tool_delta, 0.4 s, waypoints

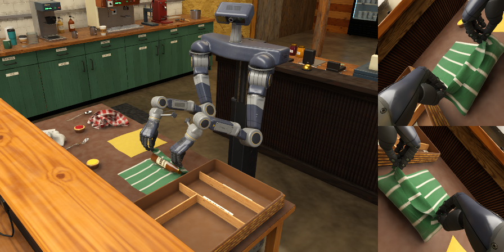R -187 874 1517, 0 100 0, -43 0 -90, 0, tips 15 47 121, 21 56 126, 4 56 125, -12 50 122, -27 51 109. L -47 874 1375, 0 100 0, 91 0 41, 0, tips 16 -42 123, 22 -53 126, 4 -48 125, -13 -47 121, -27 -49 109. Base. Camera 964, 0 44 90, 100 0 0

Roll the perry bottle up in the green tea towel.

R494515507500500500500t506531481i498476489m501488494r500500500l500500500 L495485507500500500500t506462478i496527486m502511493l500500500 B500500500
